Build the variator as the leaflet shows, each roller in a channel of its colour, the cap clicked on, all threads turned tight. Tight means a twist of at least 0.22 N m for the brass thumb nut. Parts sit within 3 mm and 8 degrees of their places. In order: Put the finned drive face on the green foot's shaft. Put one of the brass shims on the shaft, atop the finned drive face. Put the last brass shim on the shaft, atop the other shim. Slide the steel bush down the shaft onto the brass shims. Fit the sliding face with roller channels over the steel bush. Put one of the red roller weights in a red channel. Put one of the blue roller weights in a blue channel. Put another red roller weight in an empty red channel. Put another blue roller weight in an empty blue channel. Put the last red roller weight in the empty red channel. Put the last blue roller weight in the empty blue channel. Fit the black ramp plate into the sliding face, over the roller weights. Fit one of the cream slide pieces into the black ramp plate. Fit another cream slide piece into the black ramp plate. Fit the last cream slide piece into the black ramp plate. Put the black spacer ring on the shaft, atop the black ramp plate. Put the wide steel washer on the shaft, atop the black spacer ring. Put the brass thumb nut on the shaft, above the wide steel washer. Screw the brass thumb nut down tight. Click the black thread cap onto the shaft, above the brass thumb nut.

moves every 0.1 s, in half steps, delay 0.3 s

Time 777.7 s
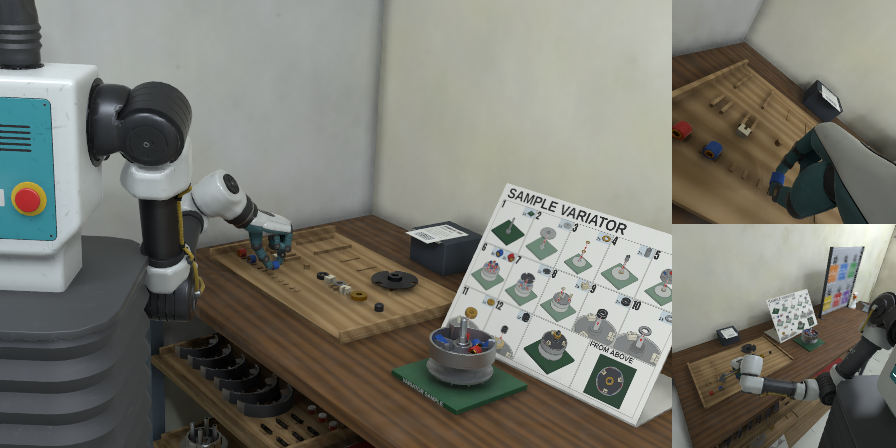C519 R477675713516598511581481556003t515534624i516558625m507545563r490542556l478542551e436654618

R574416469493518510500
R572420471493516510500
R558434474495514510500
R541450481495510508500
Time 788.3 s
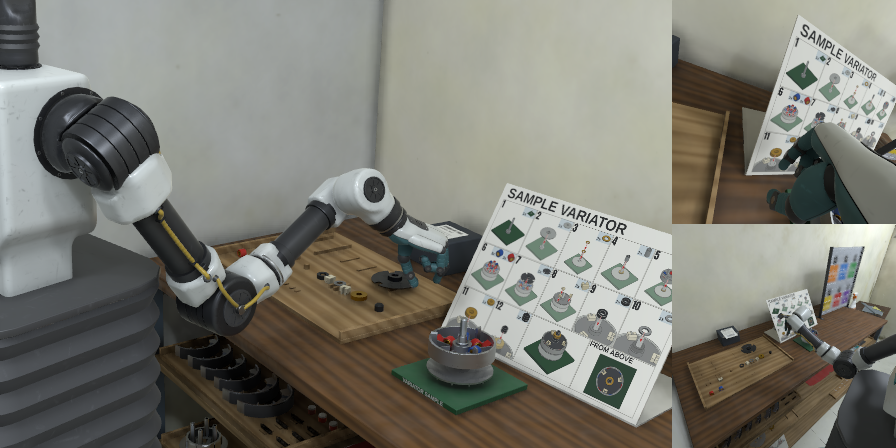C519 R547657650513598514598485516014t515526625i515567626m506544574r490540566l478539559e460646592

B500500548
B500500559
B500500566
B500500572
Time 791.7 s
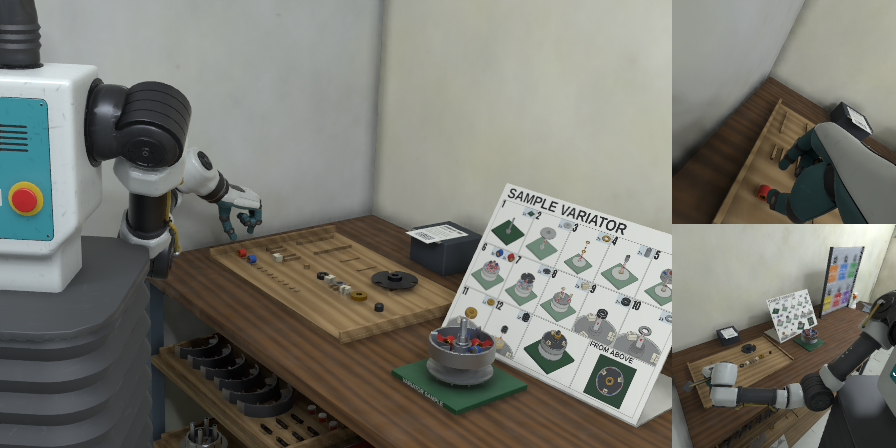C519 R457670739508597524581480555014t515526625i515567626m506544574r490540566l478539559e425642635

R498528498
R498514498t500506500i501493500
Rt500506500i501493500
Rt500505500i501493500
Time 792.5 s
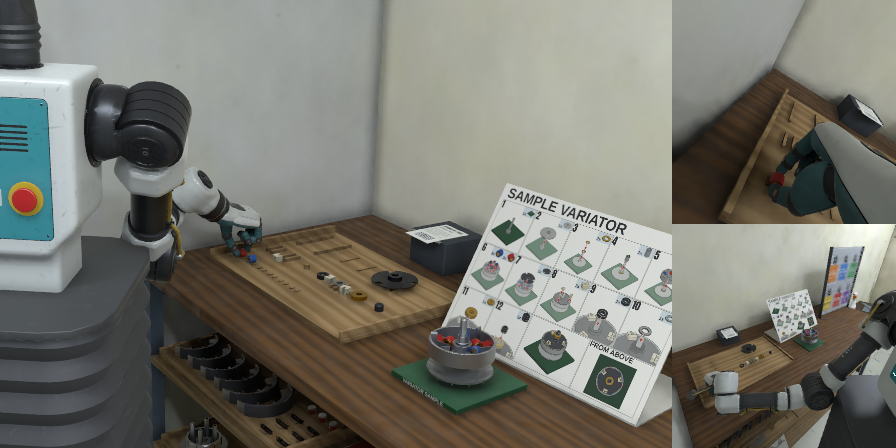C519 R457680740508597524581480555003t515533625i516559627m506544574r490540566l478539559e426643634

Ri502489496m500500497r500500497l501500497
Rm500500497r500500497l500500498
Rm500500497l500500498
Rm500500497r500500497l500500498
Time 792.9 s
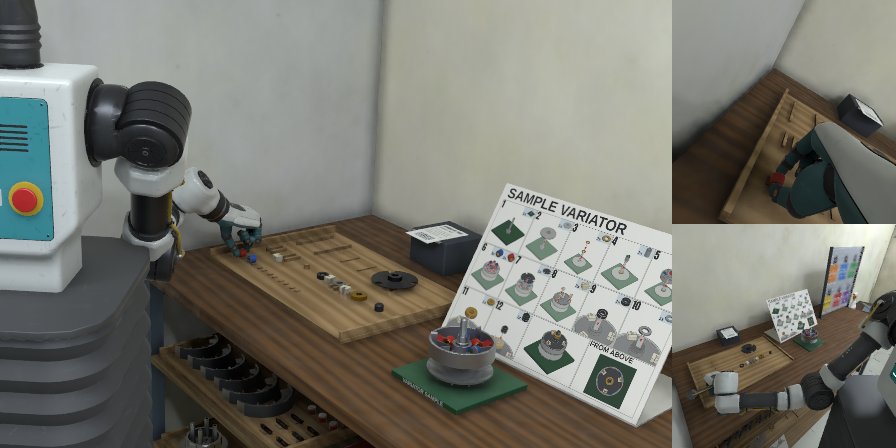C519 R458680740508597524581480555002t515533624i516557625m506544572r490540563l479539557e426643634

hold
Rm500500497r500501497l500501498
hold
Rm500500497l500501498
Rm500500497r499501499
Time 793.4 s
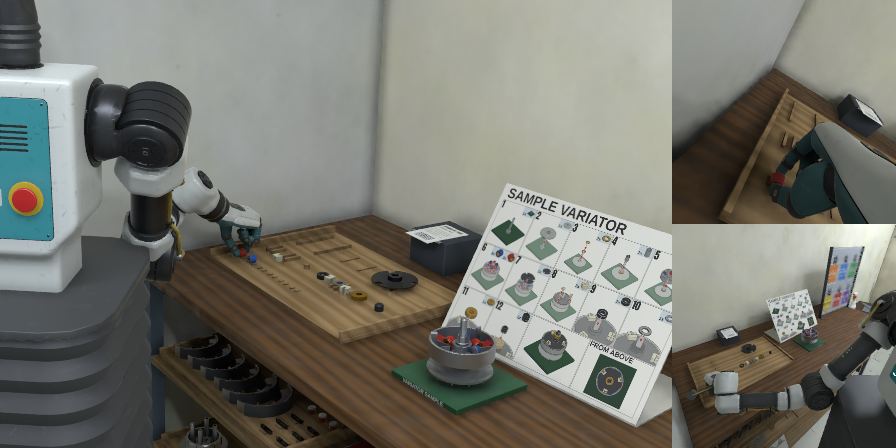C519 R457680740508597524581480555002t515533624i516557625m507544567r490540559l479540553e426643634

R500484496500502500500
R507462490
R528444472498506502500m500501499r500501499l500501499
R560440446494512502500
R585442425492516503500
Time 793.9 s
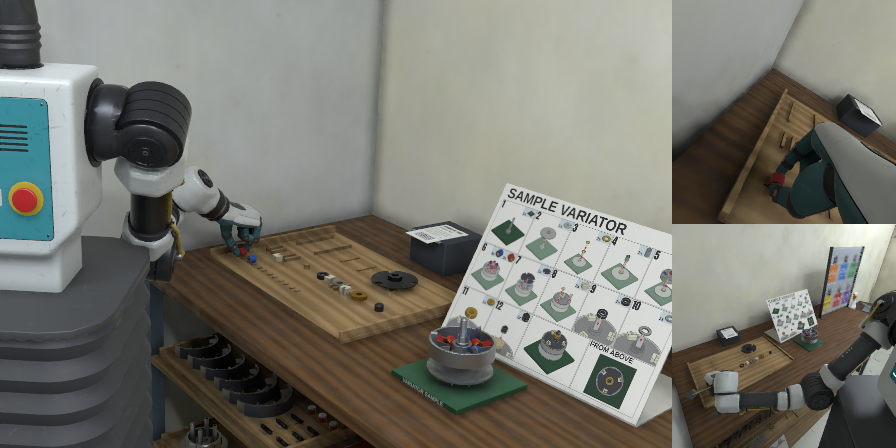C519 R458678739508597524581480555002t515533624i516557625m507544563r490541557l478541552e426643634

R594446416490518503500
R596448414490518503500
R598448412490518503500
R587454422490516503500
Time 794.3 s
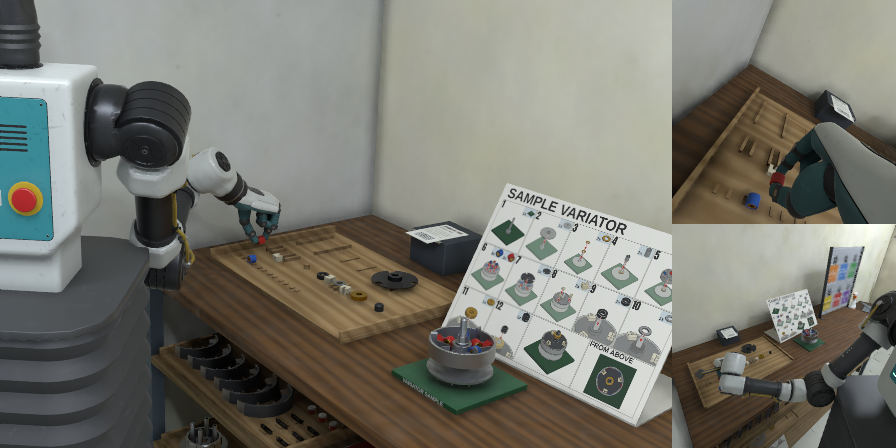C519 R470668729508598520586483549003t515533624i516557625m507545562r490542556l478542551e431646631

R568462436492514503500
R545474459494510502500
R519484479
hold
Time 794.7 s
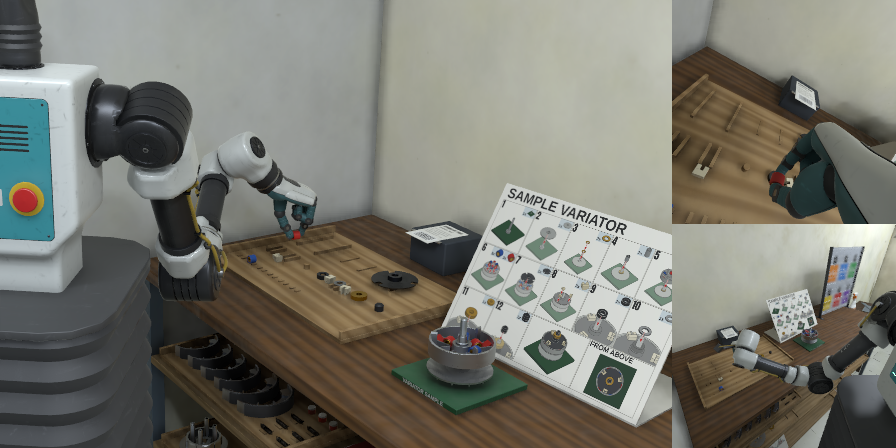C519 R490658712507599513592489539003t515533624i516557625m507545562r490542556l478542551e448649626

hold
hold
B500500499
R500496498 B500500492
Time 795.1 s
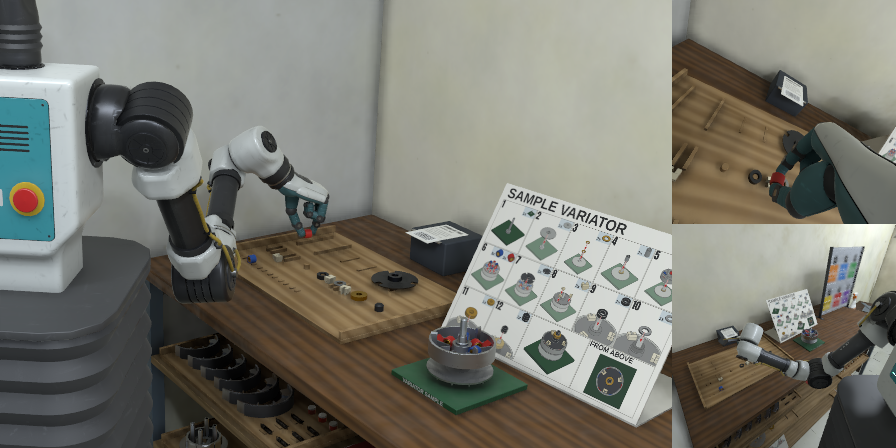C519 R493657709507599511592490537003t515533624i516557625m507545562r490542556l478542551e451649625

B500500479
B500500464
B500500451
B500500440
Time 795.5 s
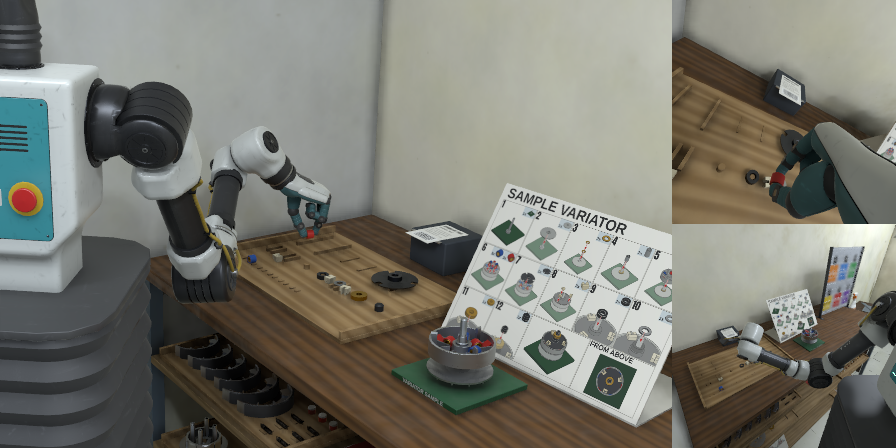C519 R495657708507599511593490535003t515533624i516557625m507545562r490542556l478542551e451649625

B500500432
B500500428
B500500427
B500500430
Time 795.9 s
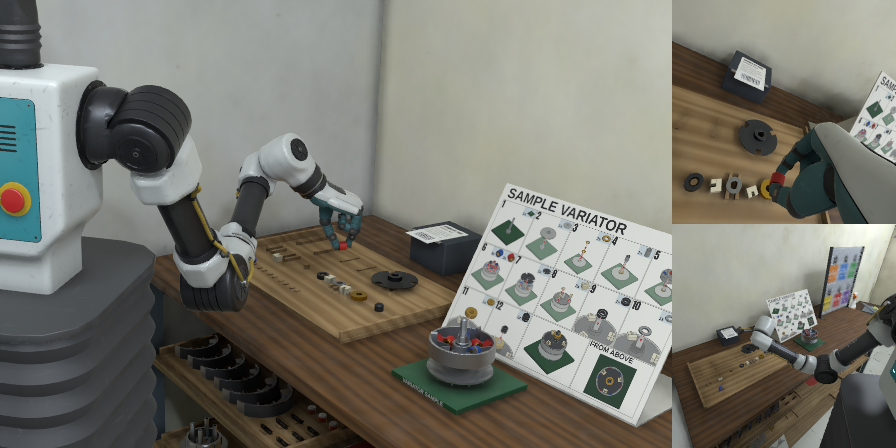C519 R513657690509599510597490521003t515533624i516557625m507545562r490542556l478542551e456648616

B500500437
B500500447
B500500460
B500500474
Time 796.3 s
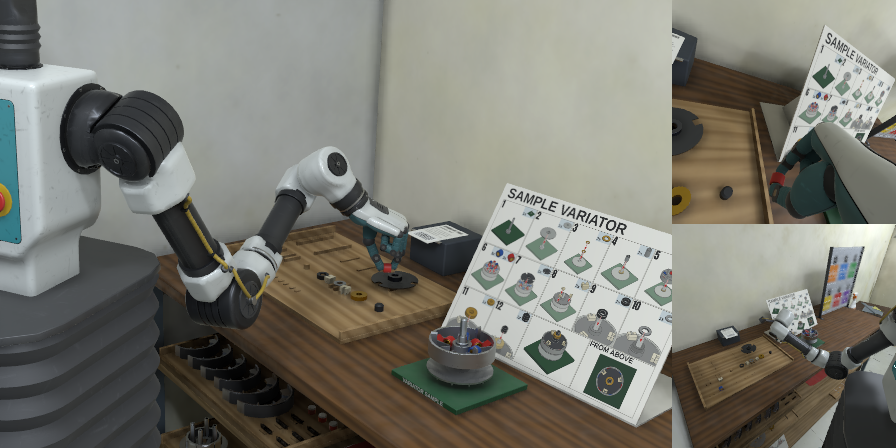C519 R533657662510599508599490500003t515533624i516557625m507545562r490542556l478542551e461648602

hold
hold
Rt502512496r500501500
hold
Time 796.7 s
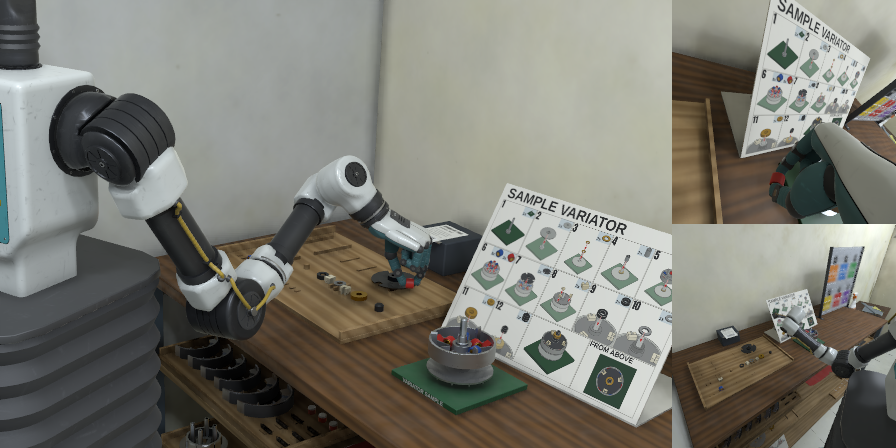C519 R540657647511599507599490489003t515533624i516557625m507545562r490542556l478542551e463648593

hold
hold
R505492478500504502500
R513486453498506504500
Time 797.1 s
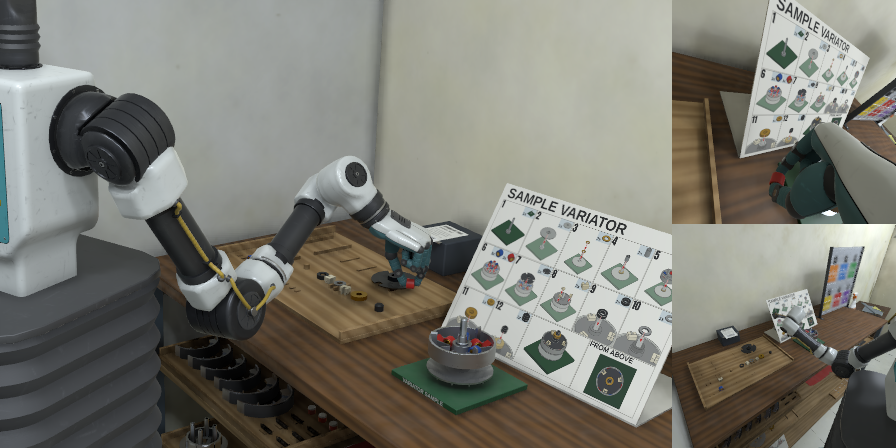C519 R540657647511599506599490489003t516533624i516557625m507545562r490543556l478542551e463648593

R525480420498512506500
R535476398496514506500
R540474384495516508500
R540472382495518508500
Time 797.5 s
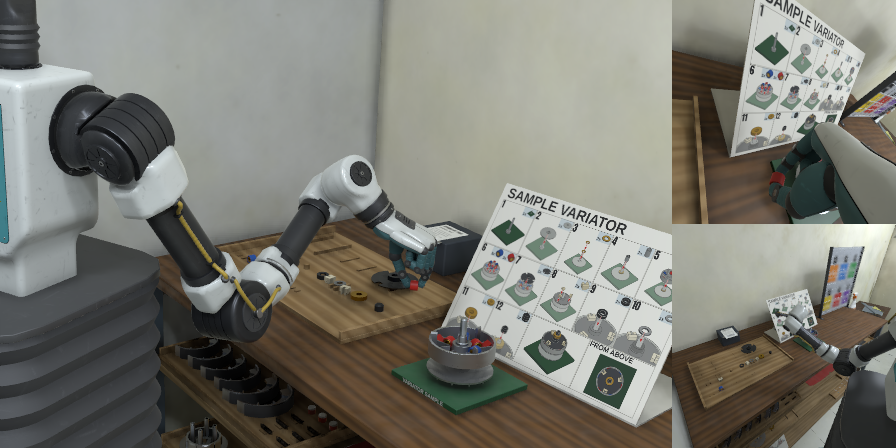C519 R542655641509599505599491487003t516533624i516557625m507545562r490543556l478542551e466648590

R538474384495518510500
R535480390495516510500
R528506412497512508500
R520536437498510504500
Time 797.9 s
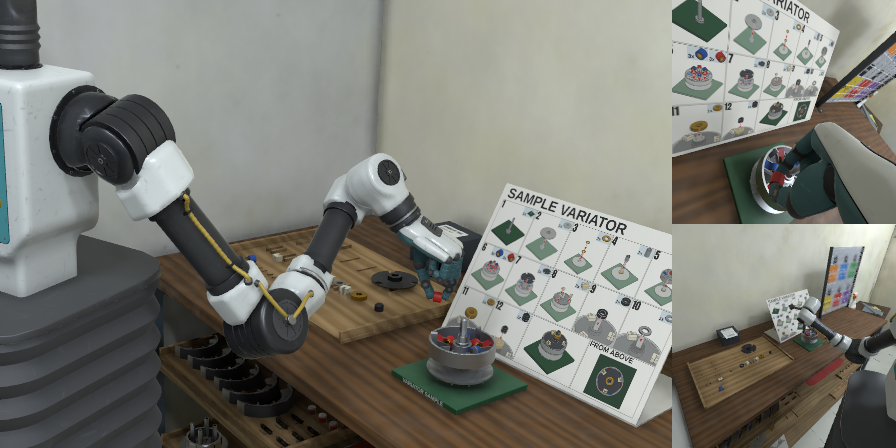C519 R550651619505600502597496475003t516533624i516557625m507545562r490543556l478542551e480645571

R510556467
R503556488
R498536502500500500500
hold
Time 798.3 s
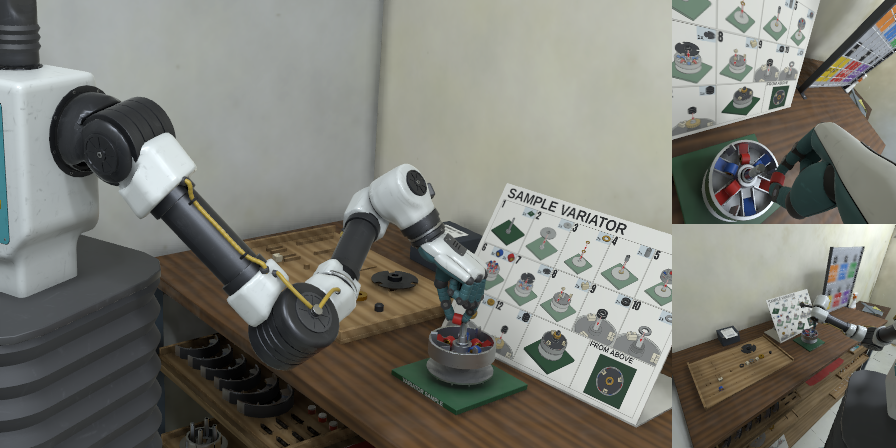C519 R556657602500600500594500467003t516533624i516557625m507545562r490543556l478542551e490635547

hold
hold
R502504502500498500500
R504510504500496500500
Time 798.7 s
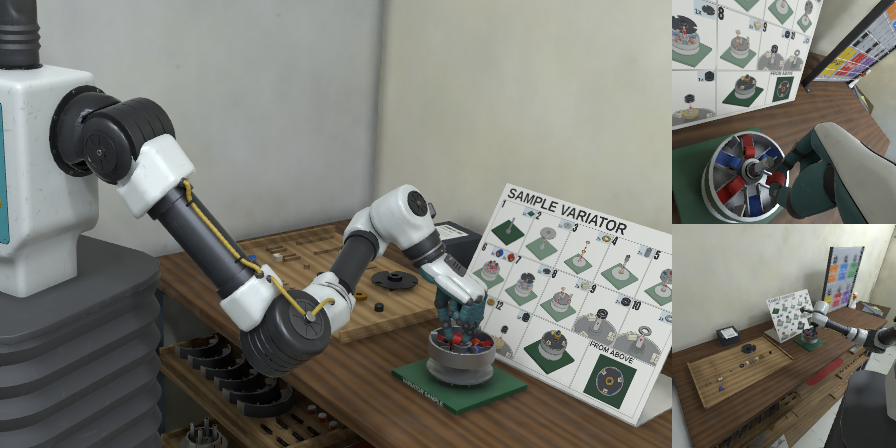C519 R556662602500600500594500467003t516533624i516557625m507545562r490543556l478542551e488637547

R502514504500496500500
R500512502
R498510500
R498508500
R498506500500496500500
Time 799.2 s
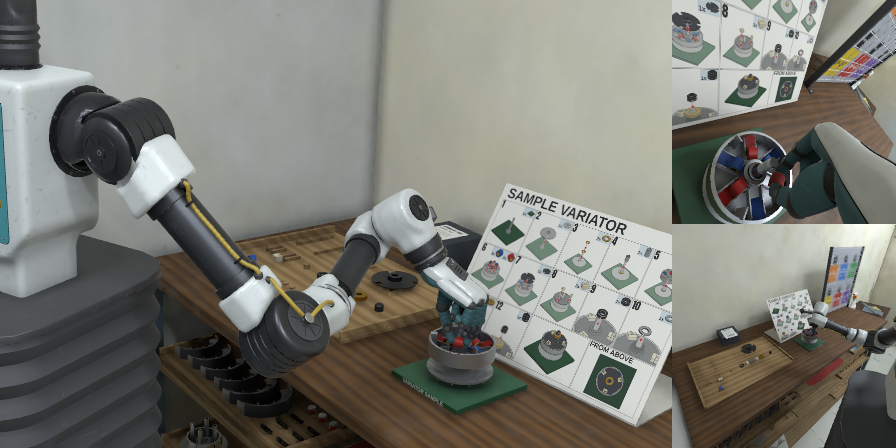C519 R557664603500600500595500469003t516533624i516557625m507545562r490543556l478542551e487638547

R500504500500490500500
R502502500500480500500
R504502500500472500500
R506504500498466500500
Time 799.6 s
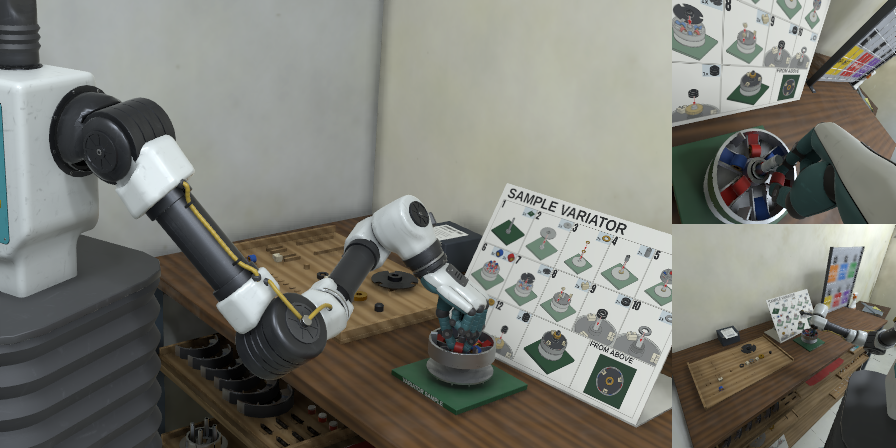C519 R557666603500600500595500470003t516533624i516557625m507545562r490543556l478542551e486638547

R508504501494460500500
R508504503490454499500
R510498505486448499500
R507496509484446497500
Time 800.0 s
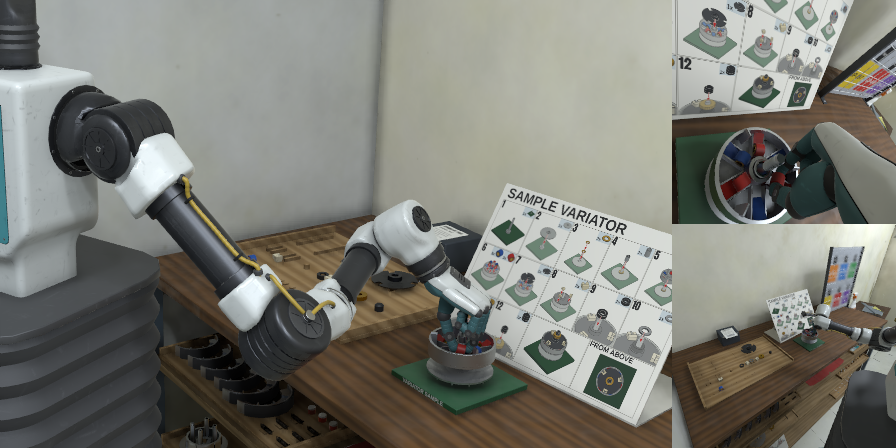C519 R558667602500600499599500487003t516534624i516558625m507545562r490543556l478542551e488634540

R507496509484450497500
R504498506488466497500
hold
hold
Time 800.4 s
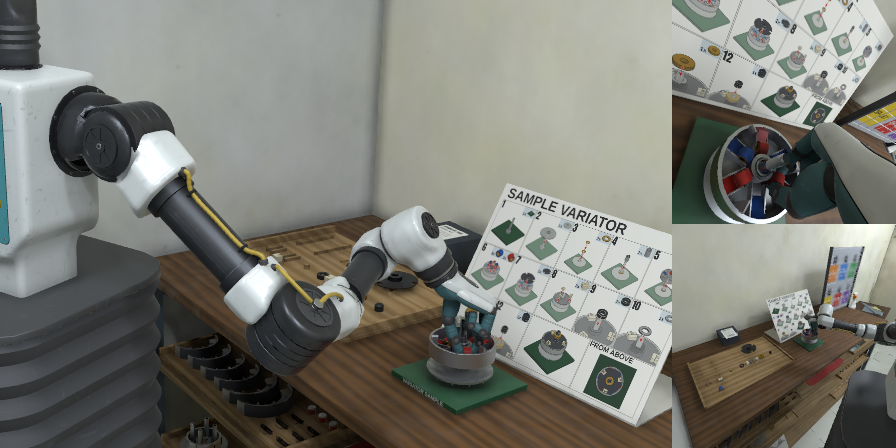C519 R560667603502600491598500520003t516534624i516558625m507545562r490543556l478542551e491629534

hold
hold
Rt501506498i501494498
R498496502t501500500i500499500
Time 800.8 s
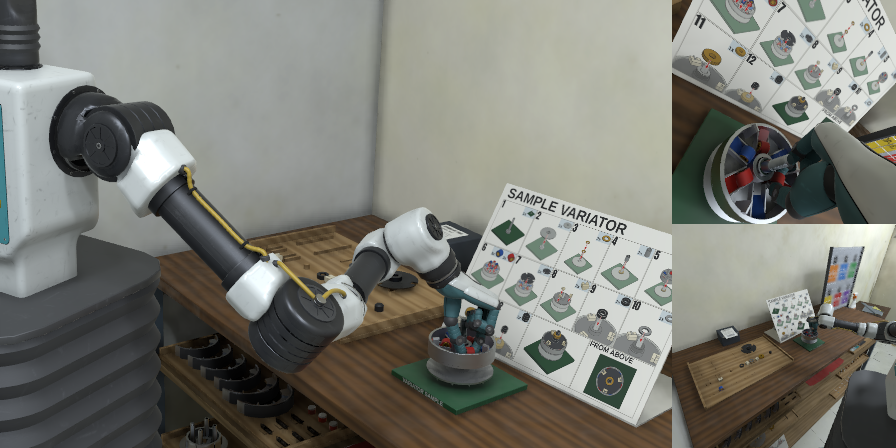C519 R561668603505599486594500535003t516534624i516558625m507545562r490543556l478542551e491627533

Rt500498500i500502500
Rt500496500i500504500
Ri500504500
hold
Rt500501500i499503500
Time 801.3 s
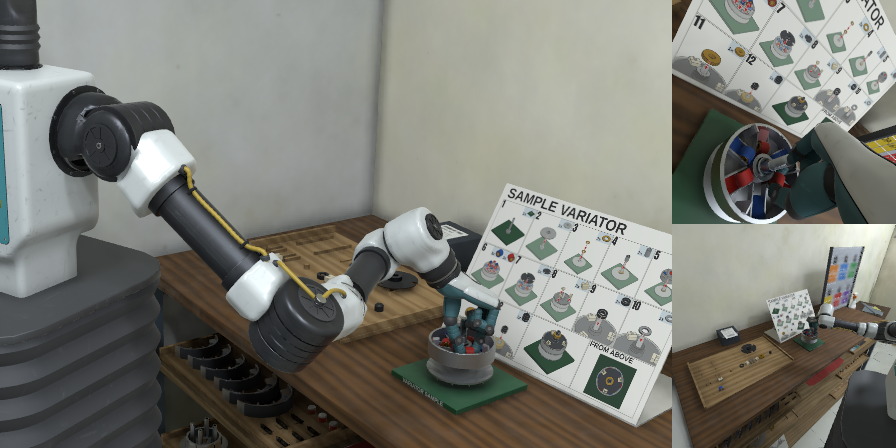C519 R561667603505599486594500535005t516532624i516558626m507545562r490543556l478542551e491627533

Rt500501500
hold
Ri500502500
hold
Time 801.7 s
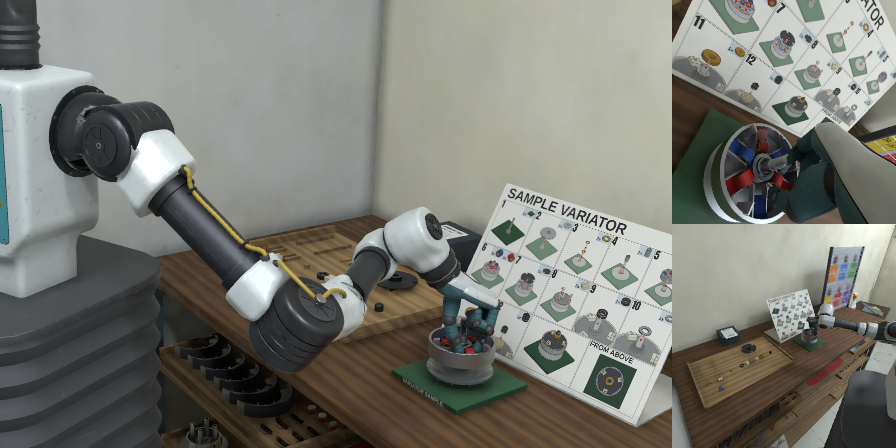C519 R561667603505599486594500535009t516529624i516561625m507545562r490543556l478542551e491627533

hold
Ri500500501
hold
Ri500499500
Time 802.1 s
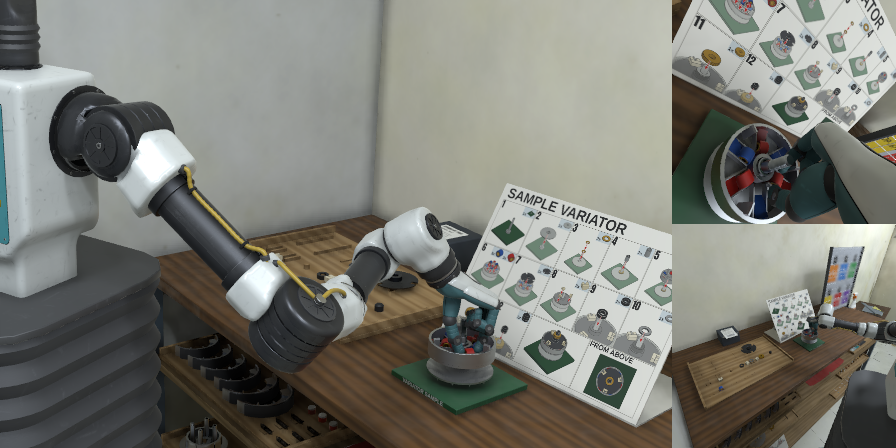C519 R561667603505599486594500535009t516530624i516563625m507545562r490543556l478542551e491627533

hold
R498492502
R498472502
R498448504
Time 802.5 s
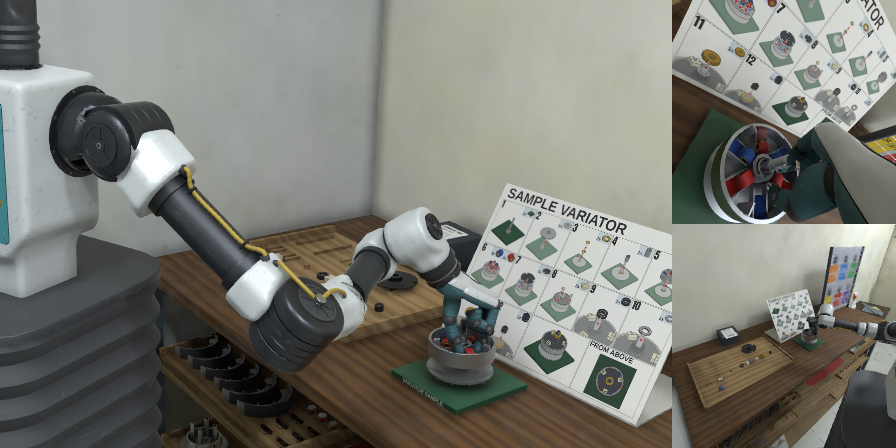C519 R561667603505599486594500535009t516530624i515563626m507545562r490543556l478542551e491627533

R491428515502502498500t500499500i500502500m500500502r500500503l500499501
R484424533t500496500i500505500m500499507r500499504l501498505
R472446554504504496500t499496500m500499505r500496505l500498504
R465476572504506496500m500499507r500498505l501498504
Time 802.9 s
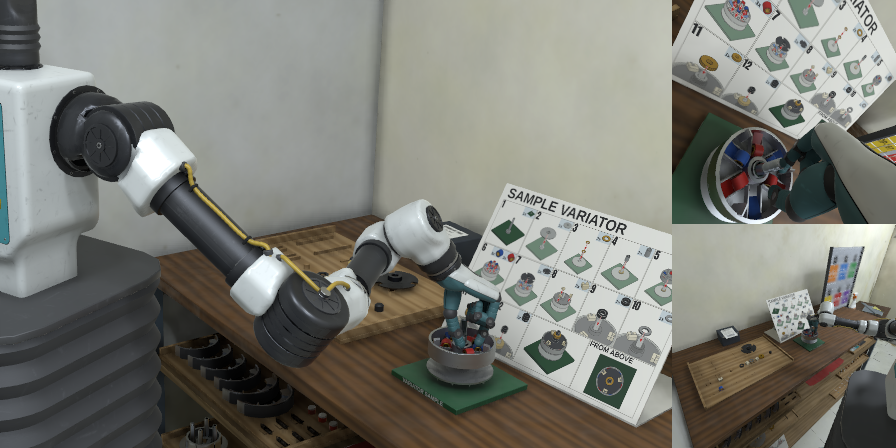C519 R561663603505599486594500535008t516530624i516563625m507545562r490543556l478542551e494624532

R458498583506508496500m500500505r500500504l501499504
R453508597506508496500m499500505r500501503l501500504
R449516605506508494500r500500502
R444522613507508492500r500500502
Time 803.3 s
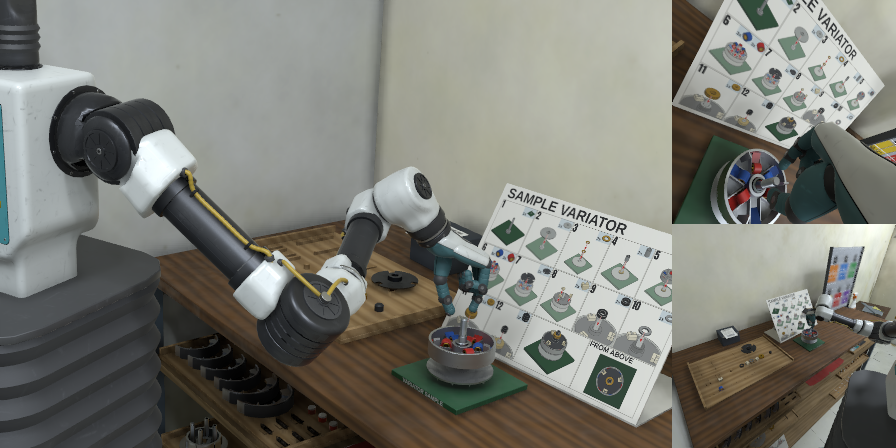C519 R557653612507599489595497532014t515527624i516567625m507544569r490540562l478539555e492631543

R444522615507510492500m500500501r500499501l500500501
R442522614509510493500
R444520613509510493500
R444520613509508491500
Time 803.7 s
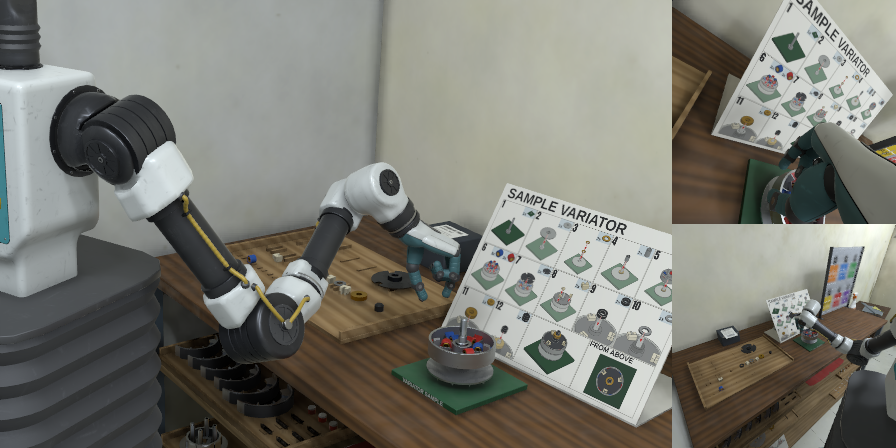C519 R546656635510599494596492526014t515526624i516568625m506544573r490541565l479539559e471649580

R444520615509508491500
R444520613509510493500
R447518605509510493500
R456514585506506494500
